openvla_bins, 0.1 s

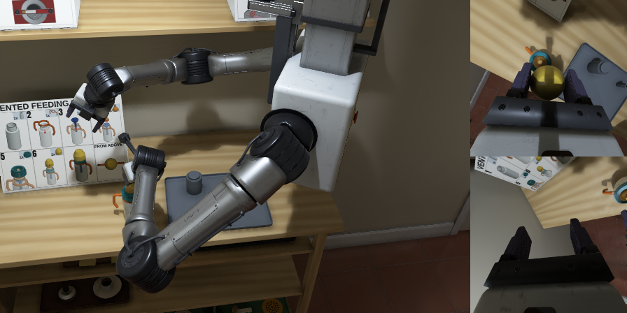R -420 -107 1406, -52 49 71, 83 50 26, 70. L -290 56 1494, -35 26 90, 85 -31 42, 56. Base. Camera 1253, 5 -75 -66

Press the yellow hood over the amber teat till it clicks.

128 128 128 128 128 128 189 126 129 127 128 128 128 127 128 128 128
